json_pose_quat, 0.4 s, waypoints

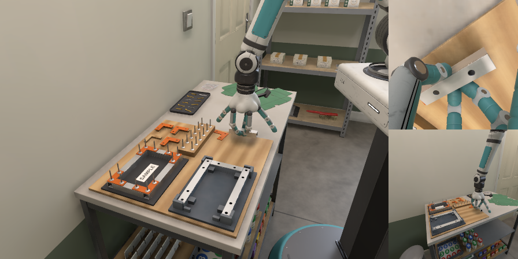R 445 -108 47, 0 -1 -100, 38 93 -1, 17, tips 0 -17 146, 103 -33 137, 9 14 146, -8 14 146, -102 -33 138. Base. Camera 576 779 560, 4 -87 -50, -100 -3 -3
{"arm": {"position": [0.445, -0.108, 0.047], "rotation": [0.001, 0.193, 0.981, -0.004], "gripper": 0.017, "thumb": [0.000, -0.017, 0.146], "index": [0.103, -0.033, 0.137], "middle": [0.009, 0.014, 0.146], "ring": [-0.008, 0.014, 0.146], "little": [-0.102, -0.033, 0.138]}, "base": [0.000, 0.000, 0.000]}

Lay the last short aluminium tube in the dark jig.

{"arm": {"position": [0.470, -0.043, 0.071], "rotation": [0.005, 0.193, 0.981, -0.016], "gripper": 0.002, "thumb": [0.000, -0.001, 0.138], "index": [0.092, -0.030, 0.144], "middle": [0.005, 0.003, 0.140], "ring": [-0.002, 0.000, 0.139], "little": [-0.093, -0.030, 0.144]}}
